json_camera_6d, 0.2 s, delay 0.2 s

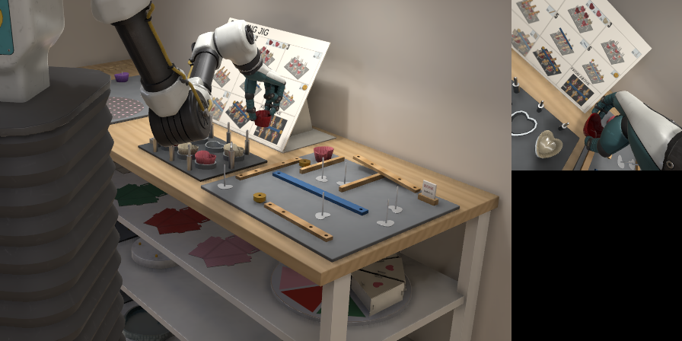R 14 -140 1713, -1 92 38, 68 -28 68, 42, tips 15 18 124, 24 75 125, 6 73 125, -10 43 56, -22 42 50. Base. Camera 1447, 1 -92 -38
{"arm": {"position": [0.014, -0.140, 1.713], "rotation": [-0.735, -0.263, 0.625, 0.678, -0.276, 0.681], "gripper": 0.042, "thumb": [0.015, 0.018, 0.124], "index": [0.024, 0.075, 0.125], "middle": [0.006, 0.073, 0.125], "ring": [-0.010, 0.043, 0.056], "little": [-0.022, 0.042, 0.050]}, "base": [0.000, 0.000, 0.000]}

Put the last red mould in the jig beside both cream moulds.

{"arm": {"position": [-0.053, -0.150, 1.743], "rotation": [-0.908, -0.166, 0.385, 0.419, -0.347, 0.839], "gripper": 0.027, "thumb": [0.016, 0.030, 0.123], "index": [0.023, 0.069, 0.124], "middle": [0.006, 0.068, 0.123], "ring": [-0.010, 0.043, 0.056], "little": [-0.022, 0.041, 0.051]}, "base": [0.000, 0.000, 0.000]}
